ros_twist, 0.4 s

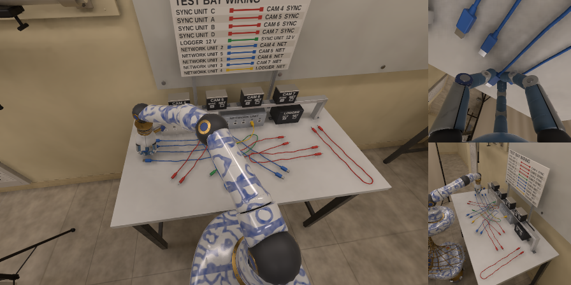R 578 393 832, 2 21 -98, -99 -13 -5, 8, tips 0 -16 147, 6 6 144, -6 8 144. Base. Head -8 50. Camera 17 141 1523, 64 -9 -77, -14 -99 0

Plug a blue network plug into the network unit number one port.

twist: {linear: {x: 0.000, y: -0.125, z: 0.081}, angular: {x: 0.02, y: 0.00, z: -0.44}}
gripper: {position: 0.000}
thumb: {thumb_x: 0.000, thumb_y: -0.006, thumb_z: 0.005}
index: {index_x: 0.006, index_y: 0.005, index_z: 0.006}
middle: {middle_x: -0.008, middle_y: 0.003, middle_z: 0.008}
cmd_vel: {linear: {x: 0.000, y: 0.000}, angular: {z: 0.000}}
head: {pan: 0.00, tilt: 0.00}
